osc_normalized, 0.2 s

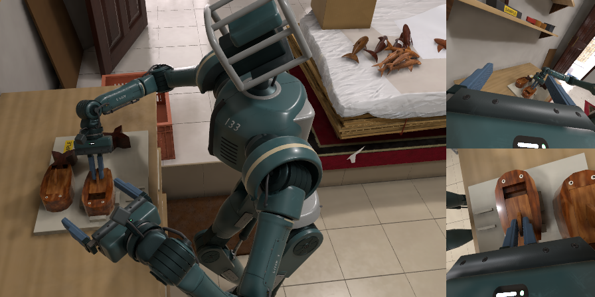R 477 -208 86, 8 51 -86, 98 -18 -2, 12. L 458 262 463, 52 -85 -8, -85 -53 8, 110. Base. Camera 394 857 1102, -22 -71 -67, -96 30 0

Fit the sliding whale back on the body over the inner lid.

[0.019, 0.100, 0.000, 0.000, 0.000, 0.000, 1.00, 0.000, 0.000, 0.000, 0.000, 0.000, 0.000, -1.00, 0.000, 0.000, 0.000]
